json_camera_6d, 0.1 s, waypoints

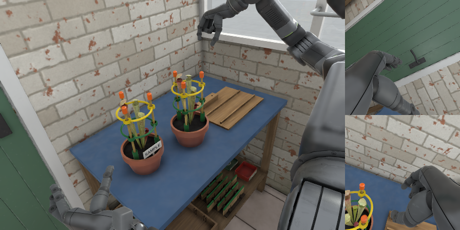R 126 -283 864, -24 84 48, -65 -51 56, 32, tips 15 14 124, 15 79 126, 6 43 74, -10 40 66, -22 39 60. L -191 140 491, -32 -58 75, 93 -33 15, 96, tips 15 12 123, 21 -106 124, 4 -106 125, -13 -107 122, -28 -104 102. Base. Camera 679, -9 -82 -56
{"right": {"position": [0.126, -0.283, 0.864], "rotation": [-0.720, 0.173, -0.672, -0.649, -0.510, 0.564], "gripper": 0.032, "thumb": [0.015, 0.014, 0.124], "index": [0.015, 0.079, 0.126], "middle": [0.006, 0.043, 0.074], "ring": [-0.010, 0.040, 0.066], "little": [-0.022, 0.039, 0.060]}, "left": {"position": [-0.191, 0.140, 0.491], "rotation": [-0.157, -0.749, -0.644, 0.934, -0.325, 0.151], "gripper": 0.096, "thumb": [0.015, 0.012, 0.123], "index": [0.021, -0.106, 0.124], "middle": [0.004, -0.106, 0.125], "ring": [-0.013, -0.107, 0.122], "little": [-0.028, -0.104, 0.102]}, "base": [0.000, 0.000, 0.000]}

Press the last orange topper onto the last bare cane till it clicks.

{"right": {"position": [0.135, -0.295, 0.872], "rotation": [-0.746, 0.157, -0.647, -0.613, -0.539, 0.577], "gripper": 0.032, "thumb": [0.015, 0.015, 0.124], "index": [0.015, 0.079, 0.126], "middle": [0.007, 0.044, 0.074], "ring": [-0.010, 0.040, 0.066], "little": [-0.021, 0.039, 0.060]}, "left": {"position": [-0.191, 0.141, 0.490], "rotation": [-0.158, -0.748, -0.645, 0.933, -0.326, 0.150], "gripper": 0.096, "thumb": [0.015, 0.012, 0.123], "index": [0.021, -0.106, 0.124], "middle": [0.004, -0.106, 0.125], "ring": [-0.013, -0.107, 0.122], "little": [-0.028, -0.104, 0.102]}, "base": [0.000, 0.000, 0.000]}
